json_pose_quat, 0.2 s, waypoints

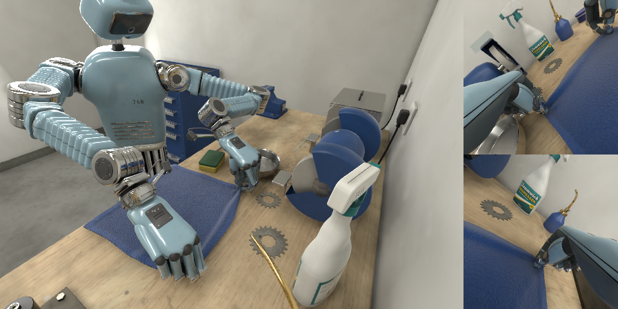R 707 183 18, 0 0 -100, 79 61 0, 0, tips 17 76 127, 18 93 128, 7 71 79, -9 62 64, -21 61 55. L 486 356 18, 0 0 -100, -85 -53 0, 0, tips 18 -74 127, 19 -89 126, 7 -66 80, -9 -62 65, -21 -61 56. Camera 982 200 447, -83 19 -52, 21 98 3
{"right": {"position": [0.707, 0.183, 0.018], "rotation": [0.001, 0.441, 0.897, 0.002], "gripper": 0.000, "thumb": [0.017, 0.076, 0.127], "index": [0.018, 0.093, 0.128], "middle": [0.007, 0.071, 0.079], "ring": [-0.009, 0.062, 0.064], "little": [-0.021, 0.061, 0.055]}, "left": {"position": [0.486, 0.356, 0.018], "rotation": [0.001, -0.875, 0.484, -0.002], "gripper": 0.000, "thumb": [0.018, -0.074, 0.127], "index": [0.019, -0.089, 0.126], "middle": [0.007, -0.066, 0.080], "ring": [-0.009, -0.062, 0.065], "little": [-0.021, -0.061, 0.056]}}

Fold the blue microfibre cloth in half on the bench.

{"right": {"position": [0.714, 0.192, 0.028], "rotation": [0.002, 0.442, 0.897, 0.000], "thumb": [0.019, 0.097, 0.118], "index": [0.023, 0.069, 0.117], "middle": [0.007, 0.070, 0.076], "ring": [-0.010, 0.062, 0.060], "little": [-0.021, 0.061, 0.052]}, "left": {"position": [0.493, 0.365, 0.028], "rotation": [-0.001, -0.874, 0.486, 0.001], "thumb": [0.019, -0.095, 0.116], "index": [0.024, -0.065, 0.116], "middle": [0.008, -0.065, 0.076], "ring": [-0.009, -0.062, 0.061], "little": [-0.020, -0.061, 0.054]}}
